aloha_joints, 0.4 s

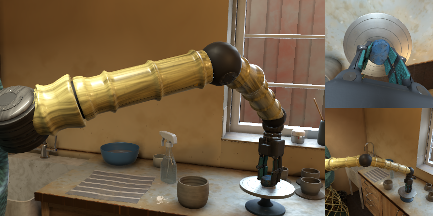R joints 125 57 15 63 -49 -63 15, 737 -807 127, -1 0 -100, -52 -85 0, 43. Torso joints 778. Camera -658 -793 609, 95 28 -17, 29 -96 2
[2.177, 0.995, 0.253, 1.107, -0.860, -1.094, 0.258, 0.39, 0.778]

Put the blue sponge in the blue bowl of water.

[2.204, 1.007, 0.241, 1.155, -0.883, -1.081, 0.289, 0.38, 0.778]
